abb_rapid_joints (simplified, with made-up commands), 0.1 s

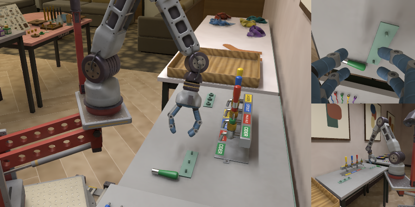R joints 45 21 127 -39 39 8, 538 -368 108, -28 -28 -92, 91 -38 -16, 46, tips 18 -31 147, 18 31 147, -18 31 147, -18 -31 147. Torso joints 316. Base. Camera 129 -1254 700, 29 85 -45, 95 -31 2
MoveAbsJ [45.2,20.6,127.2,-38.9,38.7,8.0], v10, fine, tool0;
g_MoveTo 46.0;
Set_thumb [17.9,-31.0,146.8];
Set_index [18.4,31.0,146.6];
Set_middle [-18.4,31.2,146.8];
Set_ring [-18.4,-31.1,146.6];
Set_torso [315.7];
Set_base [0.0,0.0,0.0];

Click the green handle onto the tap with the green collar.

MoveAbsJ [50.7,20.9,126.2,-31.6,36.8,15.4], v300, fine, tool0;
g_MoveTo 46.9;
Set_index [18.4,31.9,146.1];
Set_middle [-18.4,31.5,146.1];
Set_ring [-18.4,-30.8,146.0];
